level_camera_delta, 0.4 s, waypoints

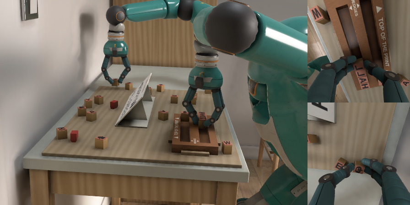R -132 333 1452, 0 100 0, -100 0 -9, 17, tips 0 -18 146, 12 15 146, -12 18 147. L 144 334 1006, 1 100 -1, -92 1 38, 17, tips 0 19 146, 12 -14 146, -12 -17 147. Base. Camera 382, 1 28 96, 100 -3 0

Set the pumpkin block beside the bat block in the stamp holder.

R504486494500500500485t500503499i500500500m500496499 L501501501500500500502t500502500i500498500m500498500 B500500500
